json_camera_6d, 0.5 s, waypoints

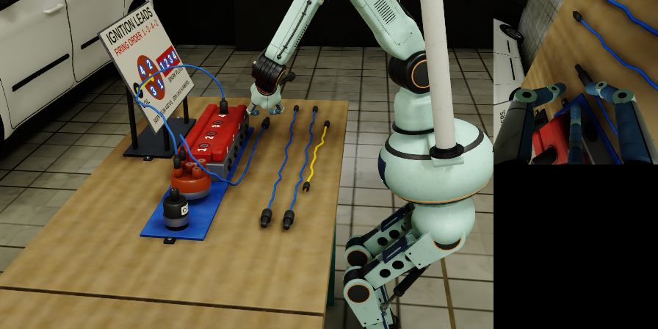R 53 -176 2015, -3 31 95, 7 95 -30, 36, tips 0 -26 146, 22 13 147, -23 13 147. Base. Camera 770, -3 -91 -42
{"arm": {"position": [0.053, -0.176, 2.015], "rotation": [0.997, -0.056, 0.047, 0.067, 0.951, -0.303], "gripper": 0.036, "thumb": [0.000, -0.026, 0.146], "index": [0.022, 0.013, 0.147], "middle": [-0.023, 0.013, 0.147]}, "base": [0.000, 0.000, 0.000]}

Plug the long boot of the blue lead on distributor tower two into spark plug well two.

{"arm": {"position": [0.059, -0.148, 2.064], "rotation": [0.997, -0.060, 0.056, 0.074, 0.952, -0.298], "gripper": 0.036, "thumb": [0.000, -0.025, 0.146], "index": [0.022, 0.013, 0.147], "middle": [-0.023, 0.013, 0.147]}, "base": [0.000, 0.000, 0.000]}
